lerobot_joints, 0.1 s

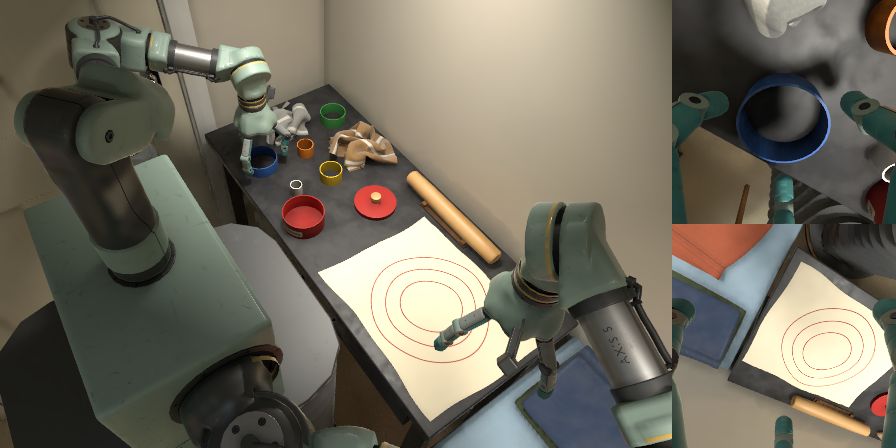R joints 99 52 -78 124 -120 128 119, 387 -233 1092, 0 0 -100, 0 100 0, 142, tips 0 -82 147, 71 41 147, -71 41 147. L joints 71 83 -87 114 -126 91 -17, 358 461 883, 0 0 -100, 93 -38 0, 97, tips 0 57 147, 49 -28 147, -49 -28 147. Torso joints 391. Base. Camera 32 -342 1732, 34 50 -80, 84 -55 2
{"right_j1.pos": 99.2, "right_j2.pos": 52.1, "right_j3.pos": -78.1, "right_j4.pos": 124.3, "right_j5.pos": -120.0, "right_j6.pos": 128.2, "right_j7.pos": 118.8, "right_grip.pos": 100, "right_thumb_x.pos": 0.0, "right_thumb_y.pos": -81.9, "right_thumb_z.pos": 146.7, "right_index_x.pos": 70.7, "right_index_y.pos": 40.7, "right_index_z.pos": 146.7, "right_middle_x.pos": -70.7, "right_middle_y.pos": 40.8, "right_middle_z.pos": 146.7, "left_j1.pos": 70.7, "left_j2.pos": 82.9, "left_j3.pos": -87.0, "left_j4.pos": 113.5, "left_j5.pos": -125.9, "left_j6.pos": 91.0, "left_j7.pos": -17.5, "left_grip.pos": 68, "left_thumb_x.pos": 0.0, "left_thumb_y.pos": 57.2, "left_thumb_z.pos": 146.9, "left_index_x.pos": 48.7, "left_index_y.pos": -28.3, "left_index_z.pos": 147.1, "left_middle_x.pos": -48.7, "left_middle_y.pos": -28.3, "left_middle_z.pos": 147.1, "t1.pos": 391.4, "forward.pos": 0.0, "left.pos": 0.0, "turn_left.pos": 0.0}

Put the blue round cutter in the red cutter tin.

{"right_j1.pos": 99.2, "right_j2.pos": 52.1, "right_j3.pos": -78.1, "right_j4.pos": 124.3, "right_j5.pos": -120.0, "right_j6.pos": 128.2, "right_j7.pos": 118.8, "right_grip.pos": 100, "right_thumb_x.pos": 0.0, "right_thumb_y.pos": -81.8, "right_thumb_z.pos": 146.7, "right_index_x.pos": 70.7, "right_index_y.pos": 40.7, "right_index_z.pos": 146.8, "right_middle_x.pos": -70.7, "right_middle_y.pos": 40.7, "right_middle_z.pos": 146.8, "left_j1.pos": 69.2, "left_j2.pos": 82.5, "left_j3.pos": -87.5, "left_j4.pos": 112.9, "left_j5.pos": -126.0, "left_j6.pos": 88.7, "left_j7.pos": -16.5, "left_grip.pos": 69, "left_thumb_x.pos": 0.0, "left_thumb_y.pos": 57.3, "left_thumb_z.pos": 147.0, "left_index_x.pos": 49.4, "left_index_y.pos": -28.8, "left_index_z.pos": 147.1, "left_middle_x.pos": -49.4, "left_middle_y.pos": -28.8, "left_middle_z.pos": 147.1, "t1.pos": 391.4, "forward.pos": 0.0, "left.pos": 0.0, "turn_left.pos": 0.0}
